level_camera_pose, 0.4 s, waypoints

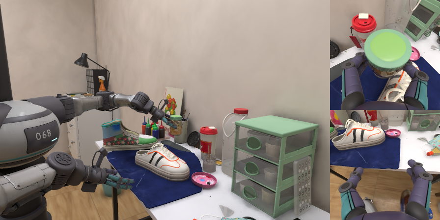R -118 288 530, 69 42 59, 65 1 -76, 72, tips 0 -42 96, 8 41 97, -8 41 97. L 42 218 830, 83 54 -9, -11 0 -99, 44, tips 0 29 96, 8 -26 97, -8 -26 97. Camera 388, 0 18 98, 100 0 0
R470572382569542559565501424072t500500500i500500500m500500500 L511554458583554491489500401044t500500500i500500500m500500500

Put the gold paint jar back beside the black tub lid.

L528571490581555520523501403029t500477494i500519496m500518496
